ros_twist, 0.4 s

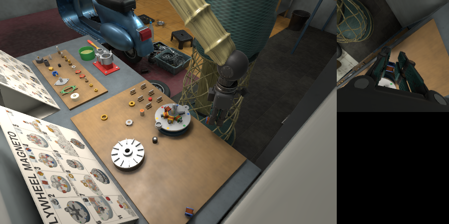R 600 150 98, 1 1 -100, 96 29 1, 21. Base. Camera 1115 208 655, -60 -30 -74, -48 88 3

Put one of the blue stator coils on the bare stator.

twist: {linear: {x: -0.043, y: -0.195, z: 0.040}, angular: {x: -0.02, y: 0.00, z: 0.86}}
gripper: {position: 0.000}
cmd_vel: {linear: {x: 0.000, y: 0.000}, angular: {z: 0.000}}
